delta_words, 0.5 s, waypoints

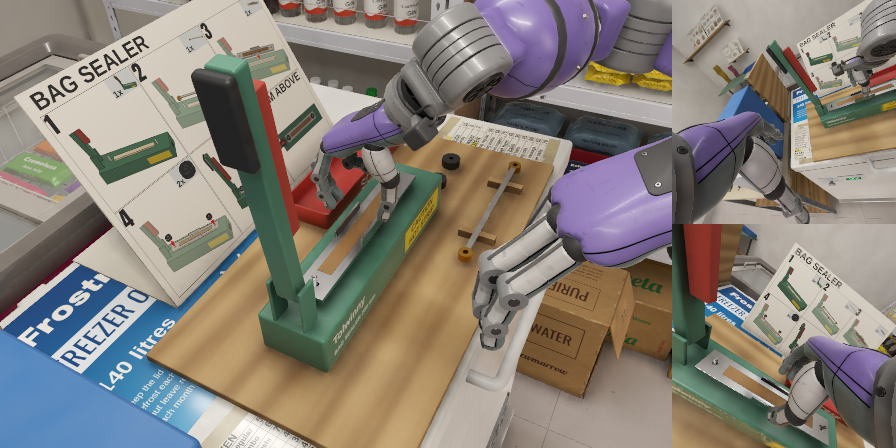R 1 434 536, 0 100 0, -86 0 50, 50, tips 15 14 124, 24 79 125, 6 80 125, -10 40 66. L 139 283 238, 0 100 0, 99 0 -13, 96, tips 15 12 123, 21 -106 124, 4 -106 125, -13 -107 122. Camera 556, -4 66 75, 100 6 0

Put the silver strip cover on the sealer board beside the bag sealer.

R down 26 close 5t500502500i500497500m500497500r500500501 L right 0
